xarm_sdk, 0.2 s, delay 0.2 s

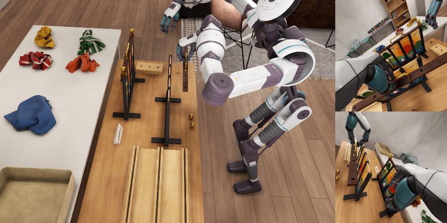R 619 -381 436, 12 12 -99, 73 67 17, 41, tips 21 27 153, 30 88 155, 6 88 154. L 561 -58 432, -1 -1 -100, -99 14 0, 4, tips 21 -45 153, 30 -69 155, 5 -70 155. Base. Camera 884 1495 1453, -11 -73 -67, -99 11 4
right.set_servo_cartesian([619.1, -380.6, 435.9, 170.2, -0.1, 132.5])
right.set_gripper_position(290)
right.move_thumb(21.1, 27.2, 153.3)
right.move_index(29.9, 88.2, 154.5)
right.move_middle(5.5, 88.3, 154.1)
left.set_servo_cartesian([560.9, -57.6, 432.4, 179.7, -0.5, -98.3])
left.set_gripper_position(29)
left.move_thumb(21.5, -44.6, 153.0)
left.move_index(30.4, -68.5, 154.9)
left.move_middle(5.1, -69.6, 154.5)
base.move(0.0, 0.0, 0.0)

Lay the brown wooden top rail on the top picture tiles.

right.set_servo_cartesian([619.2, -380.7, 436.1, 170.3, -0.1, 132.5])
right.set_gripper_position(292)
right.move_thumb(20.9, 27.4, 153.3)
right.move_index(30.2, 87.8, 154.6)
right.move_middle(5.6, 88.3, 154.8)
left.set_servo_cartesian([613.3, -8.1, 478.6, 179.7, -0.4, -98.2])
left.set_gripper_position(0)
left.move_thumb(23.8, -68.0, 144.2)
left.move_index(29.2, -51.8, 148.2)
left.move_middle(5.9, -62.4, 150.9)
base.move(0.1, -0.1, 0.0)
